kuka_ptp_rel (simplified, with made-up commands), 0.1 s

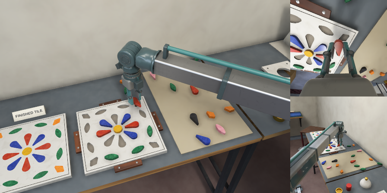R joints -37 93 194 202 -2 -92 25, 738 513 66, 3 -1 -100, 21 -98 2, 26. Torso joints 557. Base. Camera 69 776 780, 65 -30 -70, -46 -89 -4

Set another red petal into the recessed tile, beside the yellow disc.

PTP_REL {A1 -1.05, A2 -0.19, A3 6.8, A4 6.7, A5 0.32, A6 -0.15, A7 5.79}
GRIP(16.4)
